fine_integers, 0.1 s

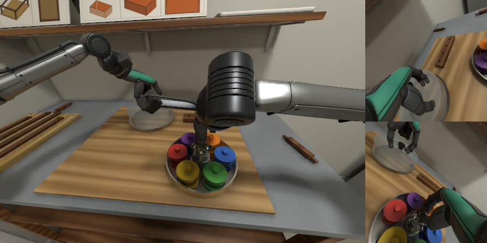R 501 -9 89, 7 1 -100, 100 0 7, 6, tips 15 36 124, 24 57 125, 6 56 125, -10 42 56, -22 42 51. L 646 179 122, -1 -1 -100, -79 61 0, 45, tips 14 -17 124, 23 -76 125, 6 -76 125, -10 -40 66, -21 -39 59. Base. Camera 249 10 329, 81 10 -58, 10 -99 -4
50103,-903,8938,21899,21906,976,573,1468,3569,12386,2368,5672,12549,626,5610,12487,-1025,4176,5647,-2199,4191,5118,64627,17853,12158,13822,-28099,49,4454,1446,-1657,12437,2332,-7615,12549,593,-7608,12519,-996,-4049,6580,-2133,-3869,5924,0,0,0

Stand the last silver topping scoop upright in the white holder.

50136,-898,8992,21905,21916,970,951,1468,3416,12378,2368,5872,12550,626,5910,12487,-1041,4133,5629,-2161,4192,5127,68609,19768,12904,16277,-26883,-20,4446,1453,-1667,12439,2330,-7622,12547,591,-7614,12515,-998,-4049,6537,-2108,-3860,5919,8,-9,-3
